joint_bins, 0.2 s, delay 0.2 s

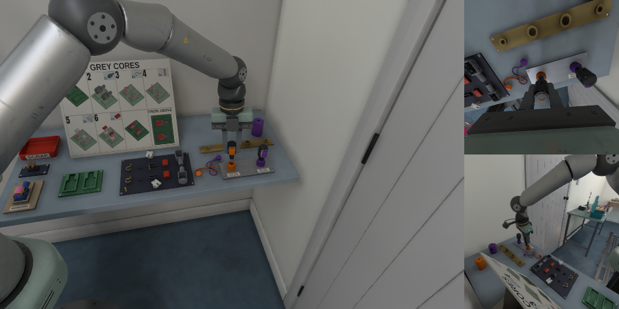R joints 39 48 -1 77 -10 60 -42, 486 -410 80, -17 -7 -98, 14 -99 4, 25. Torso joints 353. Base. Camera -150 -444 617, 75 4 -66, 10 -99 5

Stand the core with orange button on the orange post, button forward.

128 128 128 128 127 128 125 0 128 128 128 128
